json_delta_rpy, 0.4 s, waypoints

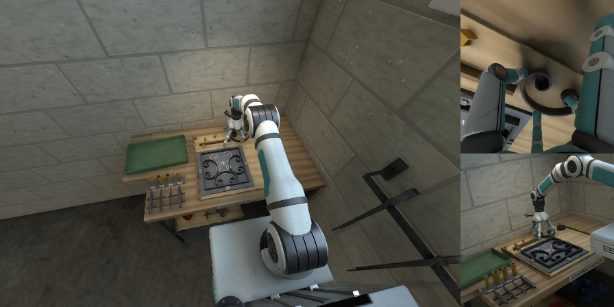R 759 4 36, -2 2 -100, -45 -89 -1, 94, tips 0 -39 147, 113 -36 130, 37 51 147, -37 51 147, -112 -37 129. Base. Camera 17 174 854, 59 -11 -80, -18 -98 0

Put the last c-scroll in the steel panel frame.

{"arm": {"position": {"x": 0.2, "y": -0.3, "z": 0.3}, "grip": 0.48, "thumb": {"thumb_x": 0.0, "thumb_y": 17.7, "thumb_z": -7.1}, "index": {"index_x": -10.7, "index_y": 3.3, "index_z": 9.2}, "middle": {"middle_x": -10.9, "middle_y": -16.1, "middle_z": -1.4}, "ring": {"ring_x": 10.4, "ring_y": -14.0, "ring_z": -1.0}, "little": {"little_x": 9.5, "little_y": 3.1, "little_z": 8.1}}}
